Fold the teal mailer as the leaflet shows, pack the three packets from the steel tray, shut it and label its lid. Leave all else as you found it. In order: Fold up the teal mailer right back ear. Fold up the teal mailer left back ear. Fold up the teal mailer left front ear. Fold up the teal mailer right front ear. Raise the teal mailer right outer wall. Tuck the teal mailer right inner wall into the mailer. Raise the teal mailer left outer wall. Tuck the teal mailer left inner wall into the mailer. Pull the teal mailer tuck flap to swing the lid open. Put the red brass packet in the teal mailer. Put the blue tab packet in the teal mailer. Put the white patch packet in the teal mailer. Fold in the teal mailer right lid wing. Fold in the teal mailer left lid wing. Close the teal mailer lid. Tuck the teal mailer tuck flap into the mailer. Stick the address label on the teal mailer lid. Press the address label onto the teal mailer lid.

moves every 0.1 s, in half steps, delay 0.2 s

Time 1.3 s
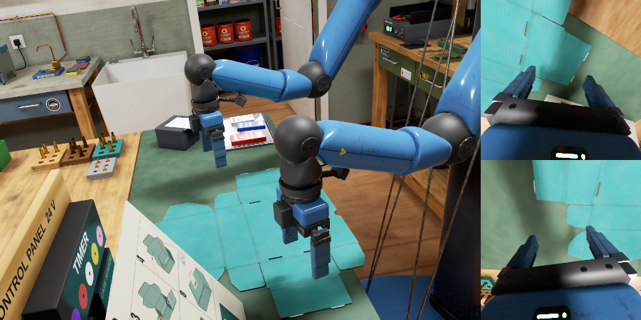C528 R468623490500600500538500408094e538588521 L514629395500600500538500408094e584592424

hold
B496503499
B488509496
L503498500 B477518492
B470524489
B467526488
B470524489
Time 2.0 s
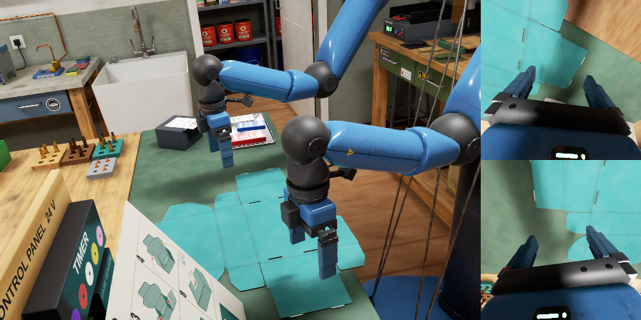C528 R477624491501600500536500407094e549588520 L521629395501600500536500407094e593592422

B478517492
B490508496
hold
hold
hold
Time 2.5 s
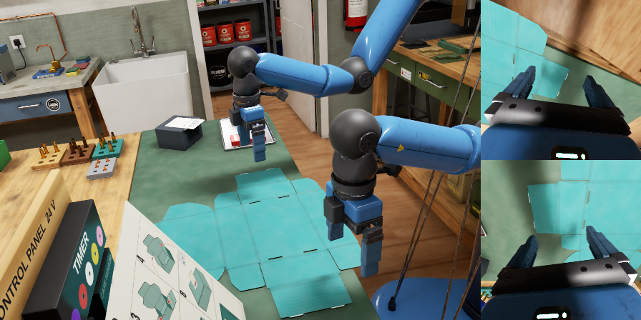C528 R492623490500600500534501406094e562588518 L533628393499600500534500406094e604592420

hold
hold
hold
hold
hold
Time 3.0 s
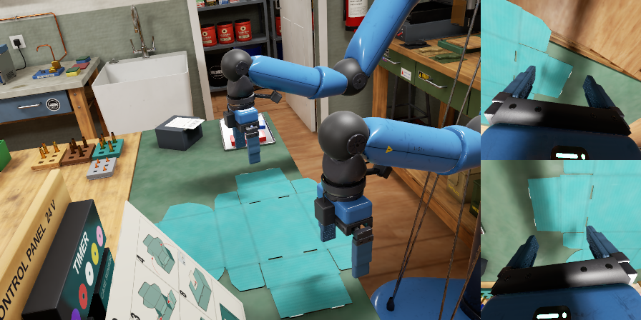C528 R491623491500600500534500406094e562588518 L532628393500600500534500406094e603592420

hold
R500506500494506518460 L466498513494506518460
R506508499490514537460 L439494523490514537460
R513508499489516543460 L434490527489516543460
R512506501487514545460 L433488525489516546500
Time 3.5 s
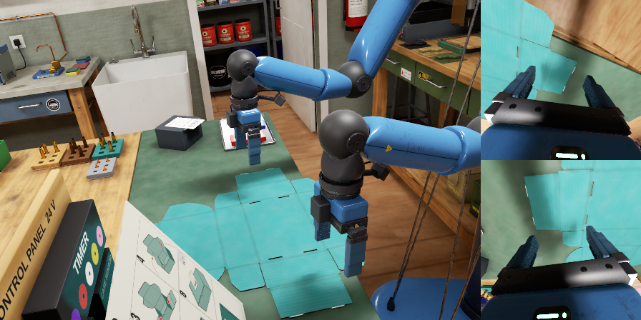C528 R490625491486599497529501404086e569593521 L524629396487599497529501404094e605593422

R507510500489514543460 L428492525489514546460
R504510498491514540460 L429494523490514542460
R501506498494510525460 L455498515493510527460
R500502500497504508460 L485500504497502510460
R498500499499500502460 L500500500499500502460
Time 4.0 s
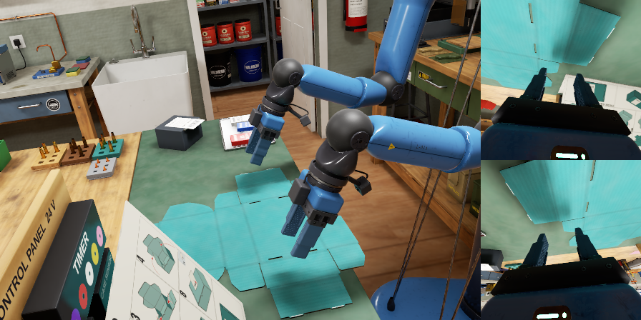C528 R492627491451587492516500401041e589602527 L507627402452587492517500401050e610596426

L502500501500500500464
R502500501
L500498500
hold
hold
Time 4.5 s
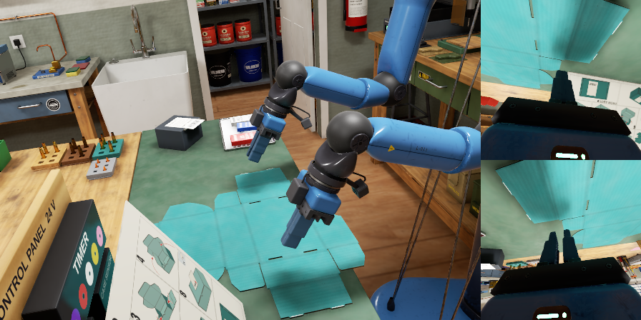C528 R492627491451587492516500401003e590602527 L507627402451587492517500401000e610596426

hold
hold
hold
R501498498 L503500500
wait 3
L500498500
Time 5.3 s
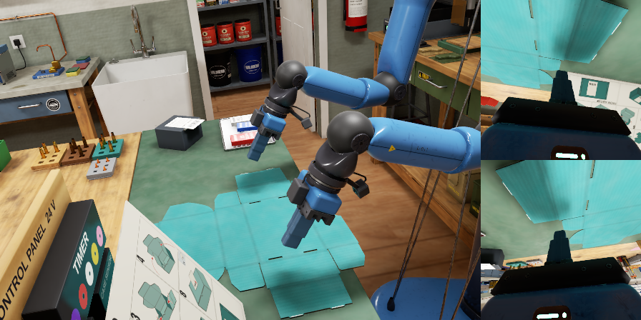C528 R492627490451587492516500401000e590602527 L507627402451587492517500401000e611596426

R502498501e497506498 Le498506499
Re494514498 Le496514499
R500498500e491520496 L500498500e494520498
Re489526495 Le492526497
Re487530493 Le490530497
Re486532492 Le488530496
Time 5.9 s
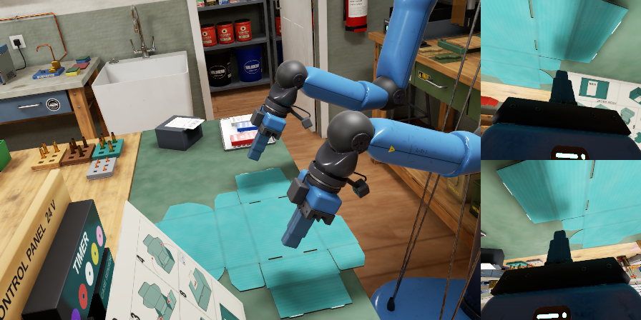C528 R492627490451587492516500401000e588606527 L507627402451587492517500401000e609601426

Re483532493 Le488532496
Re483532493 Le488532496
Re483530493 Le488530496
Re486526492 Le488526496
R500500500e487522493 L500500500e490522497
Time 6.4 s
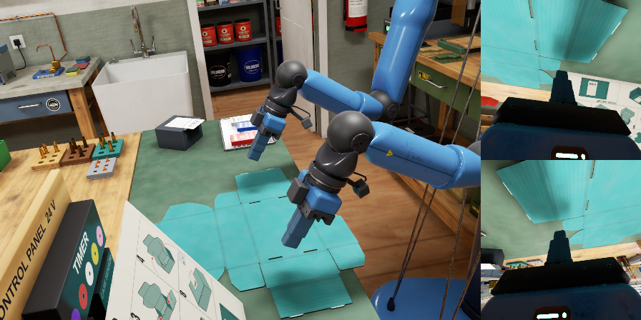C528 R492626490451587492516500401000e584615525 L507626402451587492517500401000e606609425

Re491516496 Le494516498
hold
hold
hold
hold
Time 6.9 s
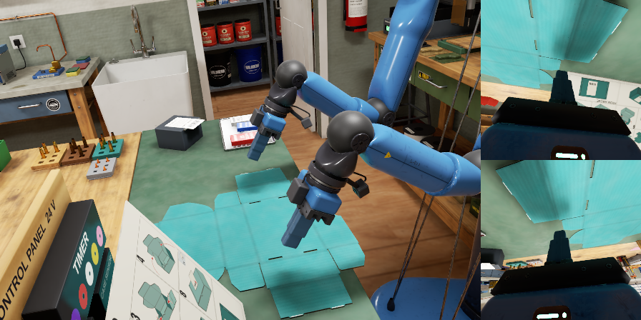C528 R492626490451587492516500401000e582619524 L507626402451587492517500401000e604613425

hold
R472522505499500504500 L473524486499500504500
R443544508500500507500 L449544471499500509500
R433552508499500509500 L440552467497502510500
R434554507497500510500 L442554468499502509500
R440558504499500509500 L445558473500500507500
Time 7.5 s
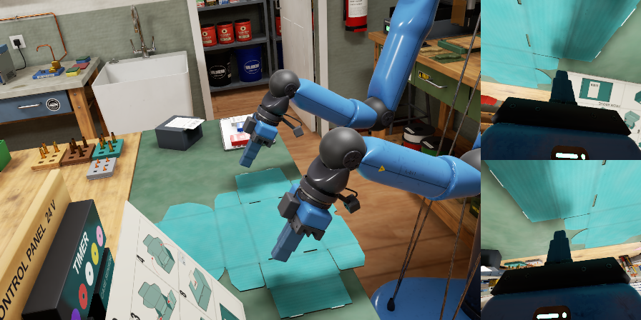C528 R483634492447584491516500401000e581618525 L498634397447584491516500401000e602611423

R452558502 L454556482
R477542501 L479542492
R500524503 L504526498499500502500
R521512505 L520510502
R533504506 L533504506
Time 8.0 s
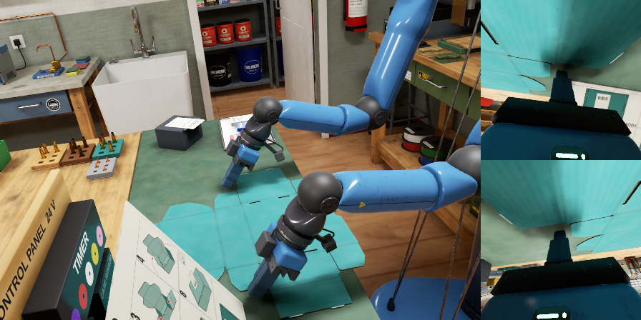C528 R473647492444582491516500401000e579618525 L489647393444582491516500401000e599609421

R550504509 L544504507500502500500
R566504511500502500500 L553504508
R572504512501504498500 L557504509501504498500
R569504510501504498500 L556504511
R556504508 L549504508
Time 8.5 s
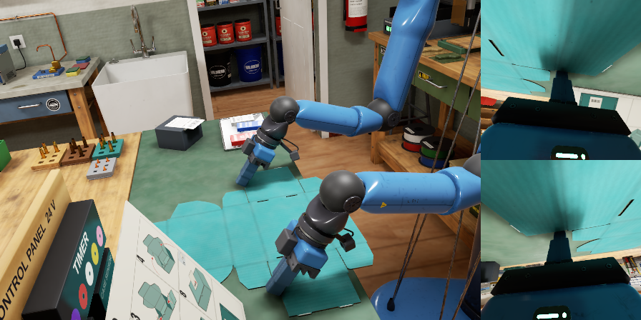C528 R486647495442581491515500401000e591622529 L500647395443581492514500401000e609615423

R540502506 L538502505
R515486503 L513486502
R493470500497504493500 L496468502500502497540
R485468497484516478500 L514452522500502497540
R488478496469530461500 L543452546500500497540
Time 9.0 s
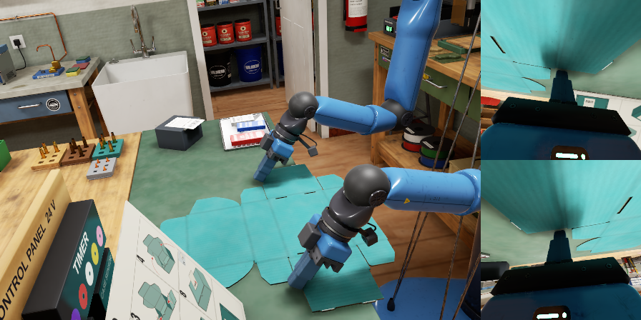C528 R494644496444582492513499401000e595623530 L507644396443582493513500401000e614617425

R491480499462536453500 L558466566501498498540
R491478499462538453500 L561480576501500498540
R491478499462538453500 L562492581500500497540
R491480499461536452500 L560498585500500497540
R491484499462536453500 L560502585501500498531
